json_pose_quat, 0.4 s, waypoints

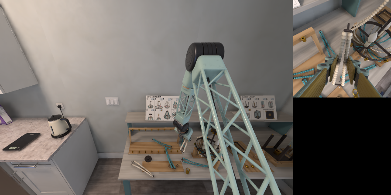R 764 -190 260, 36 -41 -84, -74 -67 1, 30. Base. Camera 72 209 1026, 91 -1 -42, -1 -100 0
{"arm": {"position": [0.764, -0.190, 0.260], "rotation": [0.122, 0.877, -0.387, 0.259], "gripper": 0.030}, "base": [0.000, 0.000, 0.000]}

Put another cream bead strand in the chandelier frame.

{"arm": {"position": [0.739, -0.327, 0.287], "rotation": [0.161, 0.812, -0.498, 0.261], "gripper": 0.000}}
